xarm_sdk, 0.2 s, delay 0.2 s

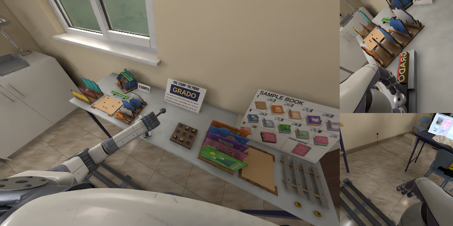R -46 -681 955, 1 -38 -92, -100 -2 0, 96, tips 15 -12 123, 21 106 124, 4 106 125, -13 107 122, -28 104 102. L 483 230 804, 0 -1 -100, -54 -84 0, 28, tips 15 -25 124, 24 -69 125, 6 -68 125, -10 -40 66, -21 -39 59. Base. Head 10 50. Camera 126 12 1427, 63 11 -77, 17 -99 0
right.set_servo_cartesian([-46.4, -681.5, 955.0, -180.0, -22.5, -89.0])
right.set_gripper_position(850)
right.move_thumb(14.9, -12.1, 123.1)
right.move_index(21.1, 105.7, 124.2)
right.move_middle(3.9, 106.3, 125.3)
right.move_ring(-12.5, 106.7, 121.6)
right.move_little(-28.1, 104.4, 102.2)
left.set_servo_cartesian([483.3, 230.1, 804.0, 179.7, -0.2, -32.4])
left.set_gripper_position(252)
left.move_thumb(14.7, -25.2, 124.0)
left.move_index(24.0, -68.9, 125.2)
left.move_middle(6.4, -68.5, 125.2)
left.move_ring(-9.8, -40.0, 66.1)
left.move_little(-21.3, -38.6, 59.1)
base.move(0.0, 0.0, 0.0)
head.move(9.5, 50.1)

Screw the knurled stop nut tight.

right.set_servo_cartesian([-46.9, -681.2, 954.9, -179.9, -22.5, -89.0])
right.move_thumb(14.9, -12.0, 123.1)
left.set_servo_cartesian([482.8, 230.4, 802.7, 180.0, 0.2, -35.0])
left.set_gripper_position(156)
left.move_thumb(14.7, -29.2, 124.0)
left.move_index(24.0, -63.0, 125.3)
left.move_middle(6.4, -62.5, 125.2)
left.move_ring(-9.9, -40.0, 66.2)
left.move_little(-20.9, -38.7, 58.7)
base.move(0.0, -0.1, 0.0)
head.move(9.4, 50.1)
